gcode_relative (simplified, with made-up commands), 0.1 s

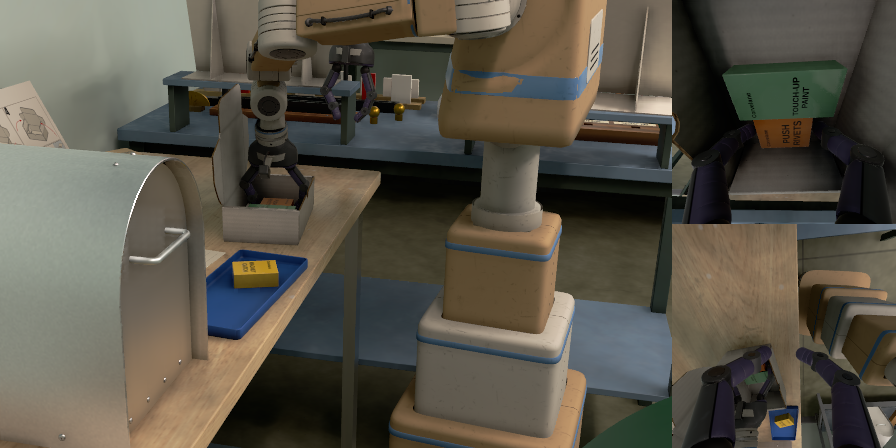R 359 -129 175, 0 14 -99, -100 0 0, 28, tips 0 -23 146, 0 22 147. L 444 34 23, 7 -30 -95, 97 25 0, 65, tips 0 42 146, 0 -40 147. Base. Camera -248 1589 580, 32 -89 -33, -94 -35 2

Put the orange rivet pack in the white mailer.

T1 G91 G1 X0.0 Y0.0 Z0.0 A0.0 B0.0 C0.0 S27.6
T2 G91 G1 X-0.2 Y-0.6 Z0.0 A0.0 B0.0 C0.0 S75.6
